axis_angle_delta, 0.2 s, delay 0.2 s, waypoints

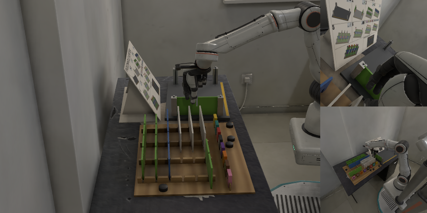R 630 42 143, 2 -4 -100, 37 -93 4, 20, tips 22 46 177, 34 87 178, 9 88 178, -15 58 87, -31 55 80. Base. Camera 462 1778 941, 16 -89 -43, -99 -16 -3

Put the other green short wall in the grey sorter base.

position: -2.5 9.3 0.4; rotation: 0.10 -0.06 0.99 17.0; gripper: 1.9; thumb: 0.0 -0.1 0.0; index: 0.0 -0.1 0.0; middle: 0.0 -0.1 -0.1; ring: 0.1 -0.1 0.6; little: 0.0 0.1 0.4
base: 0.0 0.1 0.0
